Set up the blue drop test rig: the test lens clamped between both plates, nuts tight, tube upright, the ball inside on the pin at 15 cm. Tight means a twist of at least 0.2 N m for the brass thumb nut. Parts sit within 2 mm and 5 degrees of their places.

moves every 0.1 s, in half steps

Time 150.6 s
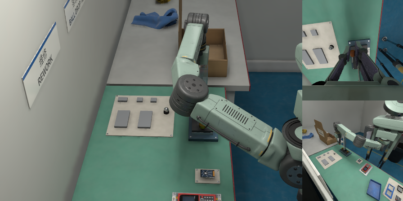C536 R536732600499600500595501470012e520685512

R581468480497602499500
R579470481499600498500
R582468477499604498500
R577468467500600500500
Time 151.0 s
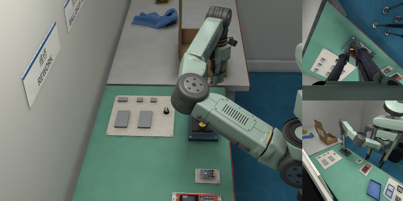C536 R554725595500600500548500412012e521684513

R567468454500594500500
R546470433499580498500
R520476418497560499500
R486484427497536499500
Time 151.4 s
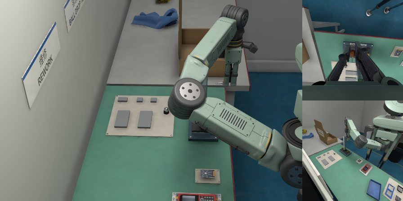C536 R562719583499600501500501400012e519685507

R466490445497520499500
R464496464
R474500481e492498473
R486500493e499490483
